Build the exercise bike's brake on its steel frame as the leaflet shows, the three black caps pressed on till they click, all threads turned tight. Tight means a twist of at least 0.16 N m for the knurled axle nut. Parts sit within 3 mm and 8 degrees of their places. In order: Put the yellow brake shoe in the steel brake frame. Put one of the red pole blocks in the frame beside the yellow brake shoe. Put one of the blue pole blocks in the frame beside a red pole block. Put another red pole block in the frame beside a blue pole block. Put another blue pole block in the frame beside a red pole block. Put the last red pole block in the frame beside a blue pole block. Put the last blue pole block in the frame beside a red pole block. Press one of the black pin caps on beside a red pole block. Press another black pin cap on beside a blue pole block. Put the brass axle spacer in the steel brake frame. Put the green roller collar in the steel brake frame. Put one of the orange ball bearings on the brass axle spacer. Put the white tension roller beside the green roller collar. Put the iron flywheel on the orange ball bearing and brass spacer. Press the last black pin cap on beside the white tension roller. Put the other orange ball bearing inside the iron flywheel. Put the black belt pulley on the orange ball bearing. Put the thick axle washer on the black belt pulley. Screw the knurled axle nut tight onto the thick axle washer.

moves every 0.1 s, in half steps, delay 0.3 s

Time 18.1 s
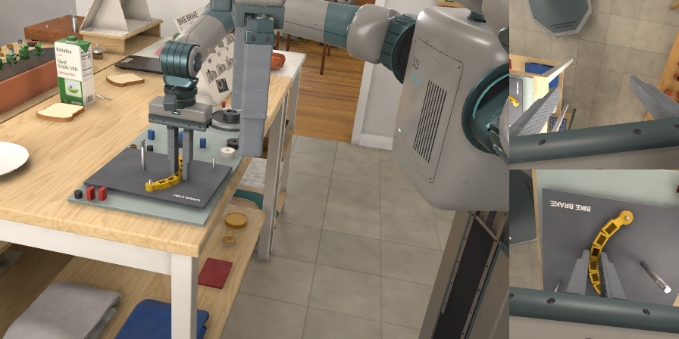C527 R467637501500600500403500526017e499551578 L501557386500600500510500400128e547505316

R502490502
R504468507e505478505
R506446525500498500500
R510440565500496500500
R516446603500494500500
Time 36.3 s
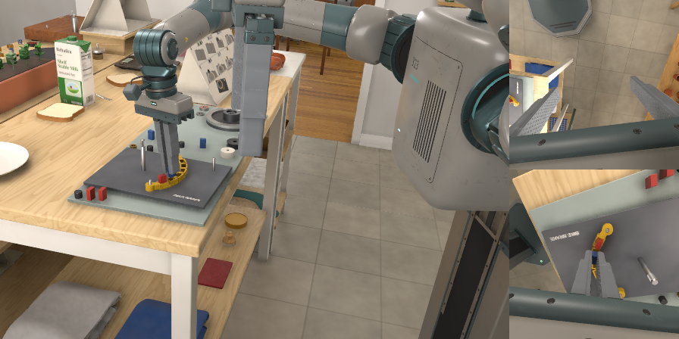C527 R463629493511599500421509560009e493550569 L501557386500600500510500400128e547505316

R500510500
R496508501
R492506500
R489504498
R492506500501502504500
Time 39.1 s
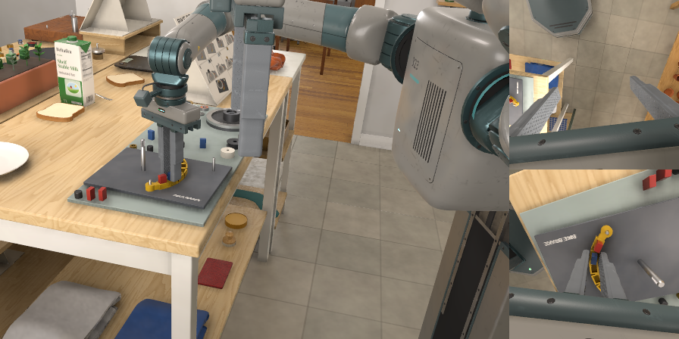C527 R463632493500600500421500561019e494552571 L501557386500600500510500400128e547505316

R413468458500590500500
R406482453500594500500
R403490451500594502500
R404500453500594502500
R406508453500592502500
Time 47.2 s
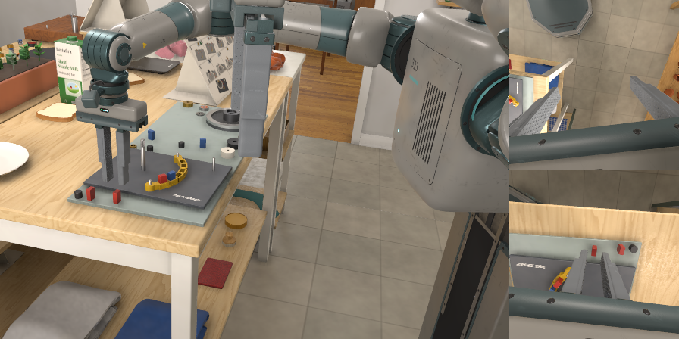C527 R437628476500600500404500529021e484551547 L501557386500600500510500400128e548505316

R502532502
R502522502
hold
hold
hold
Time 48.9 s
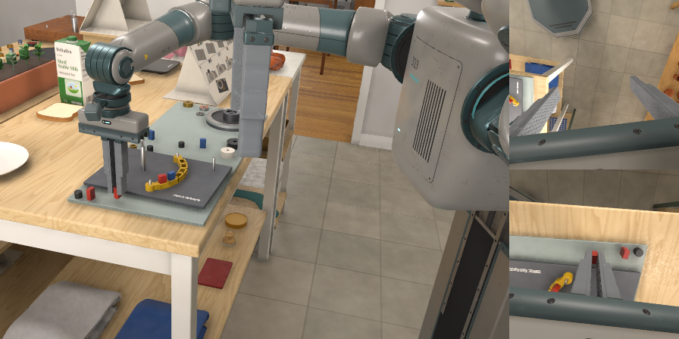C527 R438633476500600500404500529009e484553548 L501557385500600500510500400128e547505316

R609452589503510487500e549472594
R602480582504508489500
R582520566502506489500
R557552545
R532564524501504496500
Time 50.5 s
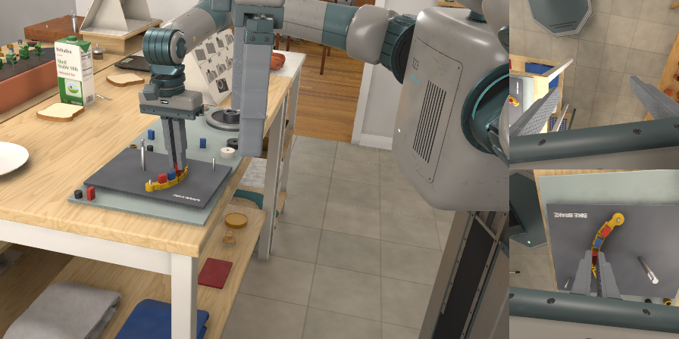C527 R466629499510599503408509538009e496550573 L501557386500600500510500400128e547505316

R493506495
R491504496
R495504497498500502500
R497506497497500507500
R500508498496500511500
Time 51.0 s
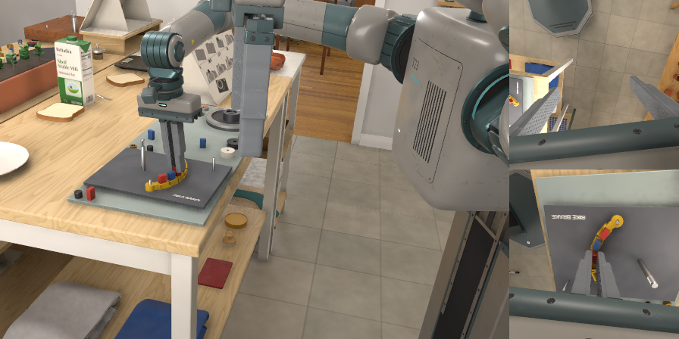C527 R465631498511599503408509538009e495551572 L501557386500600500510500400128e547505316

R502510500495500515500
R504508501496500517500
R504506501496500517500
R504504501
hold
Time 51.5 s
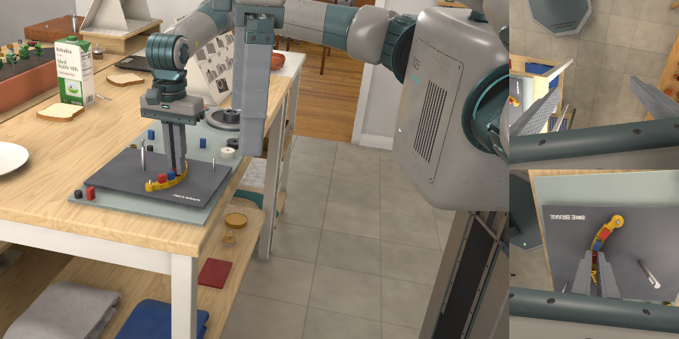C527 R466632498506600502407505538009e496552573 L501557386500600500510500400128e547505316

hold
hold
R504500499500500500510
hold
hold
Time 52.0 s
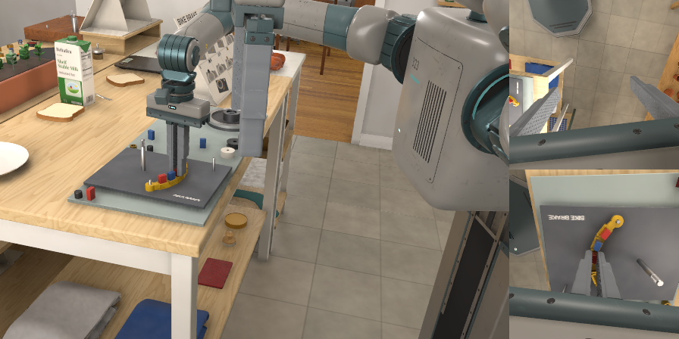C527 R466633498500600500407500537009e498552576 L501557386500600500510500400128e547505316

R502482502500504500500
R503460505500508500500e506474507
R507444531500524500500
R512442565500542500500
R519454598500560500500
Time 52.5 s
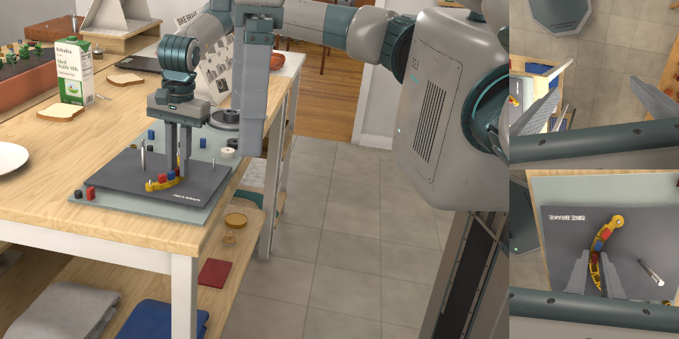C527 R466632498500600500408500538019e498552576 L501557386500600500510500400128e547505316

R522468620500568500500
R524482630500572500500
R525490634500572500500e591500587
R525494634500572500500
R525498634500572498500
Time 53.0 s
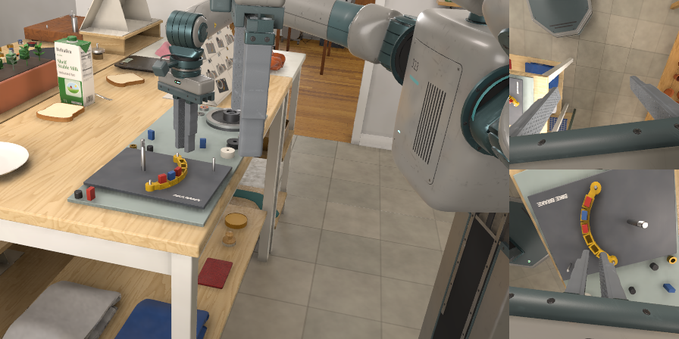C527 R468623513500600500425500566019e507547587 L501557386500600500510500400128e547505316

R526506627500570498500
R522516620500566498500
R519526596502554500500
R515532566502540500500
R510526537502524500500
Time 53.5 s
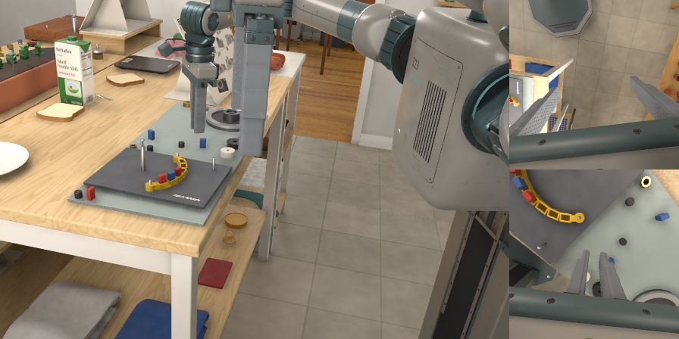C527 R473623540500600499465501594019e526549604 L501557386500600500510500400128e547505316

R503516516
hold
hold
hold
hold
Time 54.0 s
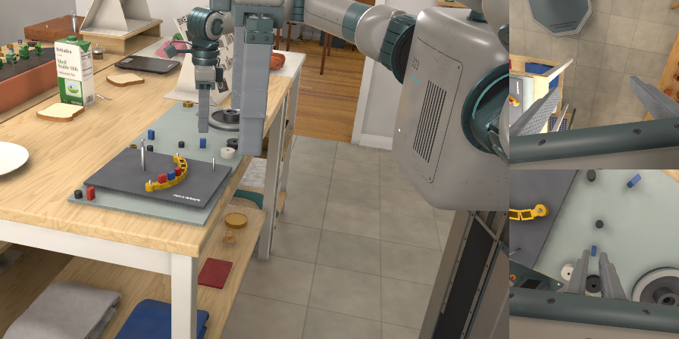C527 R475628551500600499487501599019e536552610 L501557386500600500510500400128e547505316

hold
hold
R503498495
hold
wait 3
R502508500500500500503
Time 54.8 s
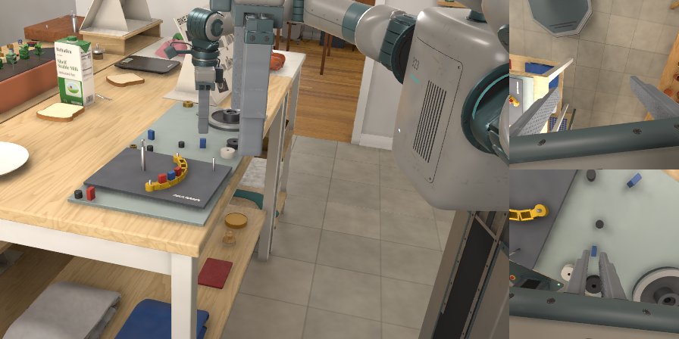C527 R475628550500600500487500599019e536552610 L501557386500600500510500400128e547505316

R502520500
R502532500
R502536498
R502536498500500502500
R502532500
R504520499
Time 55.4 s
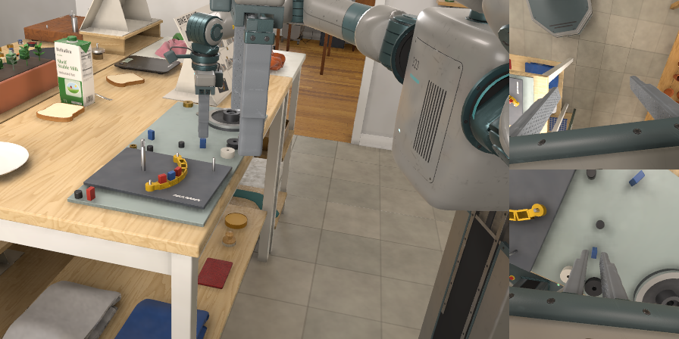C527 R475632550500600500487500599022e535553610 L501557386500600500510500400128e547505316

R502510500
hold
hold
hold
R502498500500500500478
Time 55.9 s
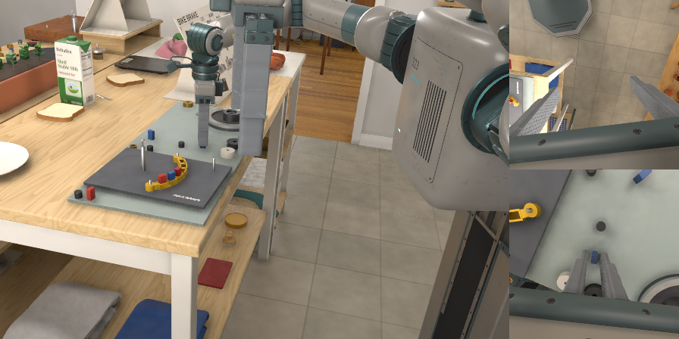C527 R475637550500600500487500599022e535555609 L501557386500600500510500400128e547505316

hold
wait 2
R503494497500498500500
R503474493500490500500
R500452484500478498500e488480492
R495440456498456498500e469472482
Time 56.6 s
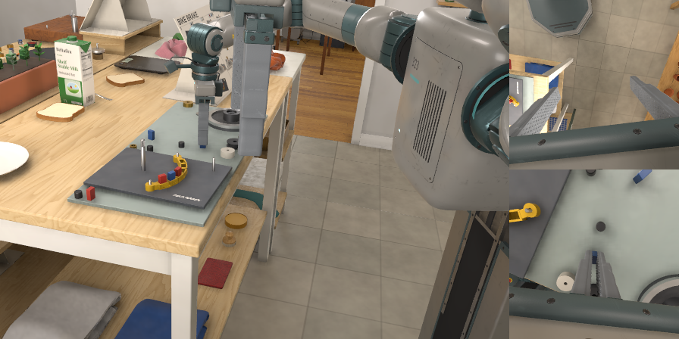C527 R475637550500600500487500599009e535555609 L501557386500600500510500400128e547505316

R490438426497434497500
R486448401497418495500
R485458386498412492500
R485468383498410492500
R484474381498410492500
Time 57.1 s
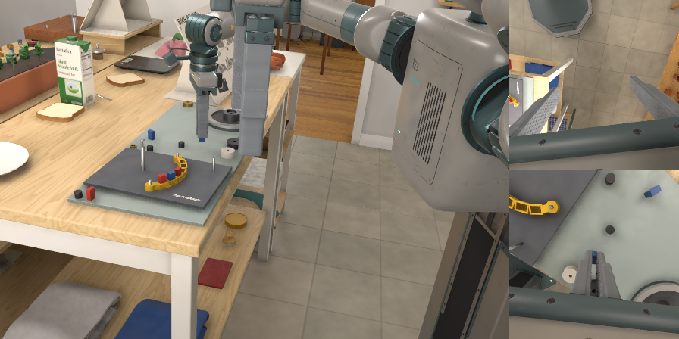C527 R474631547500600499473501596009e532552608 L501557386500600500510500400128e547505316

R484478381498410492500e400482407
R484484381498410492500e403482401
R483500387501412494500
R486518399501418494500
R490534428501442496500
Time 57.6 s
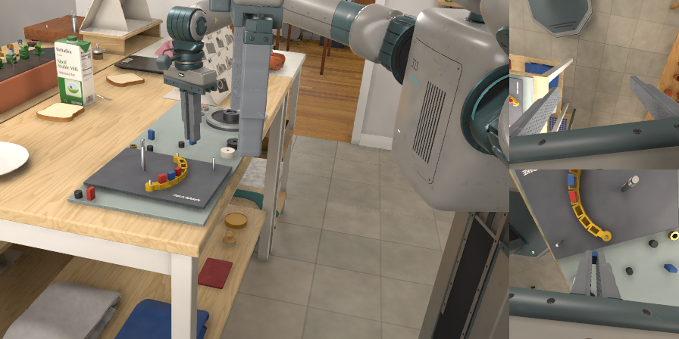C527 R470623523507600500419505559009e513548593 L501557386500600500510500400128e547505316

R495542460500468498500
R501534485
hold
hold
hold
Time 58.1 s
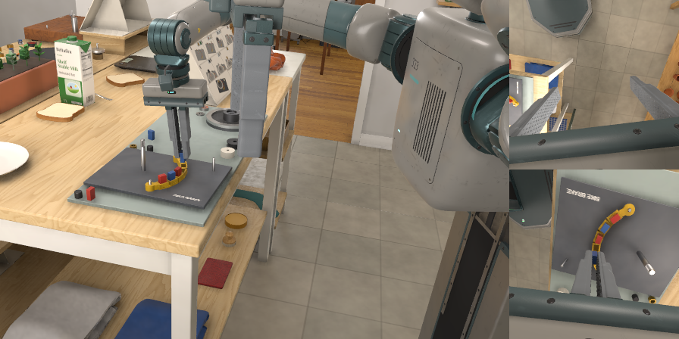C527 R467626505510599505401509514009e499548577 L501557385500600500510500400128e547505316

hold
hold
R502502500
R502508500
R500510498
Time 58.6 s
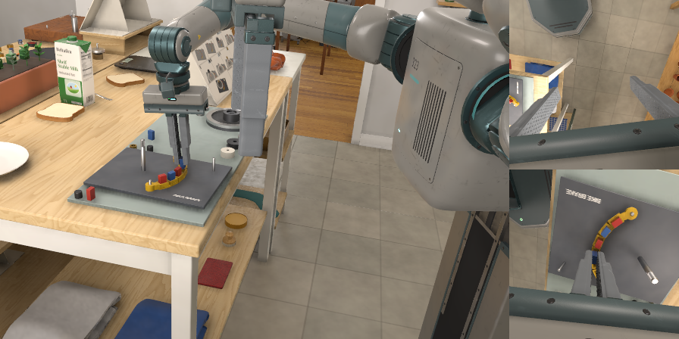C527 R468629504510599505401509513009e498550577 L501557386500600500510500400128e547505316

R497508497
R495504495
R492504493
R495504495498498502500
R497506497497498507500
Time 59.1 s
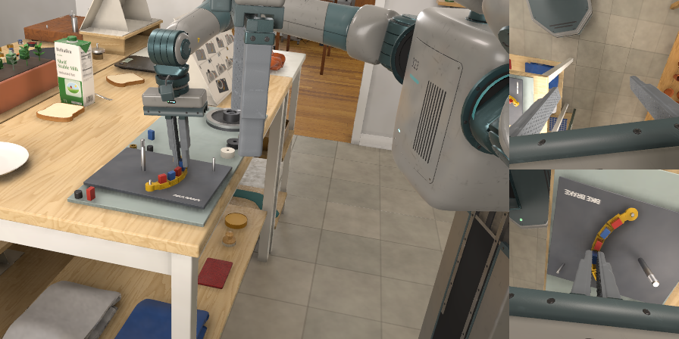C527 R467631504510599505401509513009e498551576 L501557386500600500510500400128e547505316

R500508498494500510500
R502510500493500514500
R504508501491500514500
R504506501491500516500
hold
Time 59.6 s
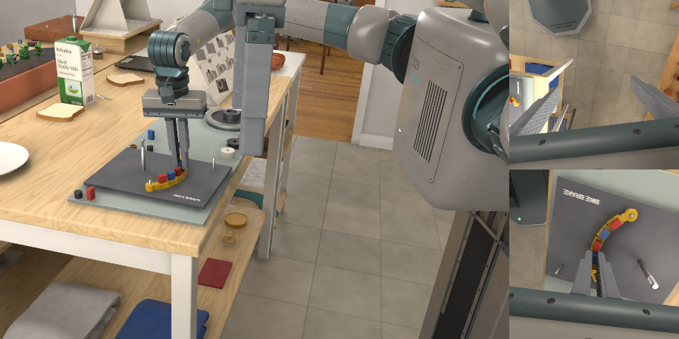C527 R467631504508600505401508512009e498551576 L501557386500600500510500400128e547505316

hold
hold
hold
R504498499500500500510
hold
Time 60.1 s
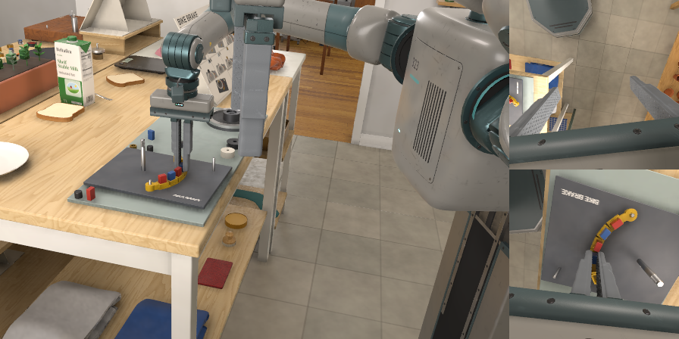C527 R467633504500600500401500512009e501552581 L501557386500600500510500400128e547505316

hold
hold
R500494502
R500474500
R490454494500502500500
R464442477500508500500
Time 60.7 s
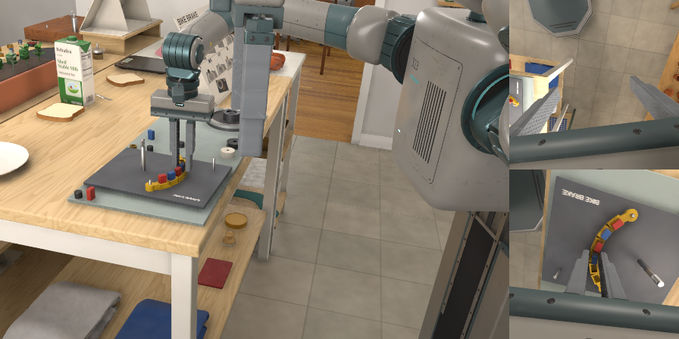C527 R468633504500600500401500512019e501552581 L501557386500600500510500400128e547505316

R436446459500512500500e464468447
R412460443500514500500
R398474434500516500500
R391484432500516502500
R390490430500516502500
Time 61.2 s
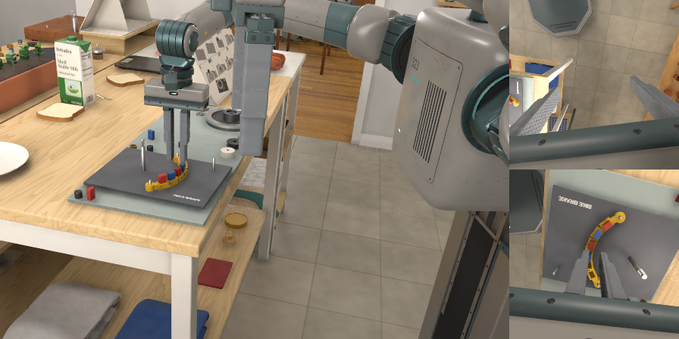C527 R465626502500600500401500515019e499549578 L501557386500600500510500400128e547505316

R390494430500516502500
R390500430498516502500
R395508433498516502500
R407520440498514502500
R431530456501510504500
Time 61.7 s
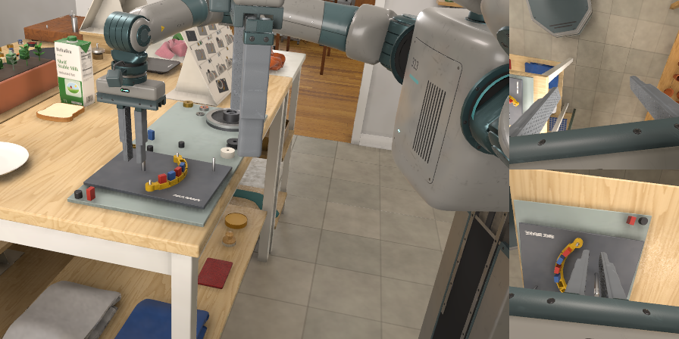C527 R442622488501600500403501526019e488547559 L501557386500600500510500400128e547505316

R455532473501508504500
R477524487
R491514496
R498504500
hold
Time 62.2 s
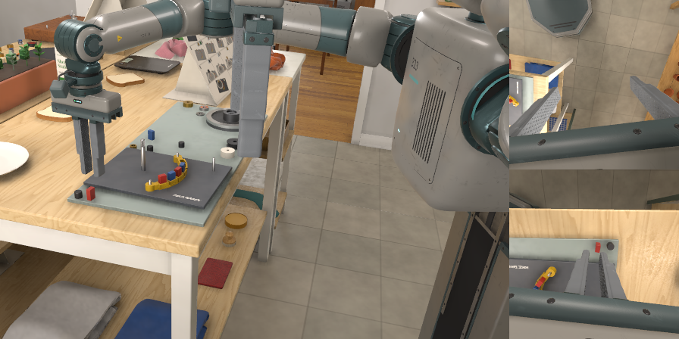C527 R425625477501600500406501534019e482551540 L501557385500600500510500400128e547505316

hold
hold
hold
hold
R503498503
R503498505
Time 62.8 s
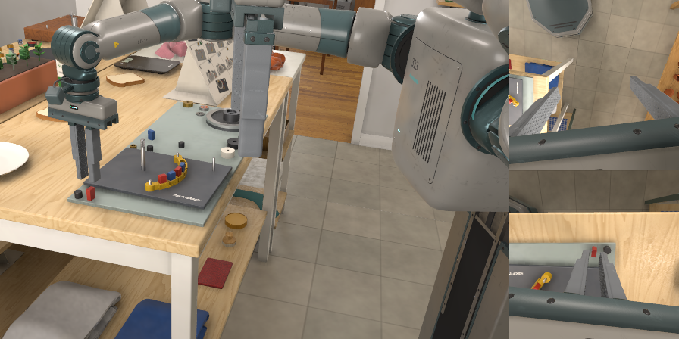C527 R423628476500600500406500535019e481552539 L501557385500600500510500400128e548505316

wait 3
R502500502500500500503
R502514502
R502528502500498500500
R502540502
R502540500
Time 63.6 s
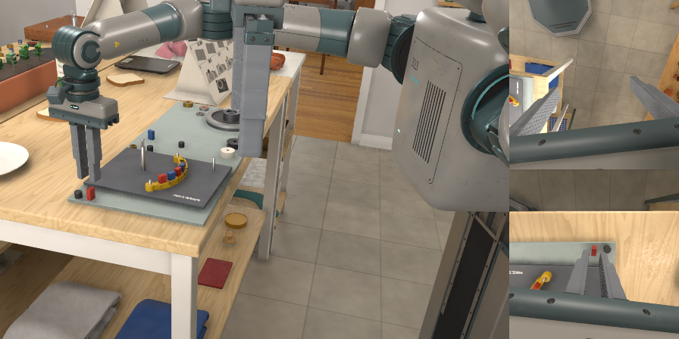C527 R423628477500600500406500535019e481552539 L501557386500600500510500400128e547505316

R502530500
hold
hold
hold
hold
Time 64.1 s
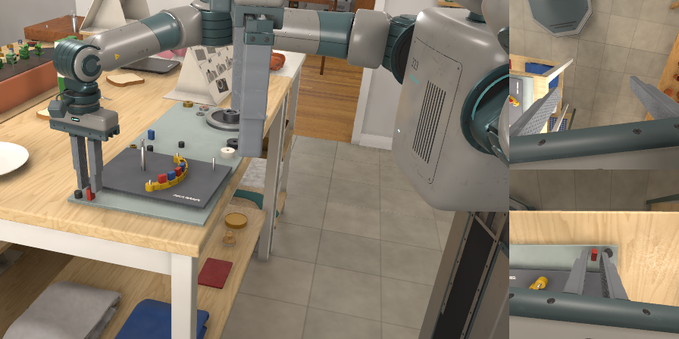C527 R423635477500600500406500535022e481556539 L501557386500600500510500400128e547505316

hold
hold
R502498502500500500478
hold
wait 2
R505484505500498500500
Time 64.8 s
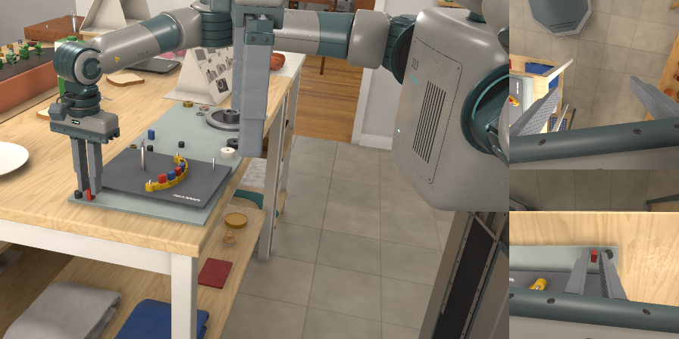C527 R423635477500600500406500535020e481556539 L501557385500600500510500400128e547505316

R510460508500494498500
R532438524500486498500
R561430546501478496500e518458562
R591434568501470494500e531456594
R609446585502466491500
R618456591502464491500
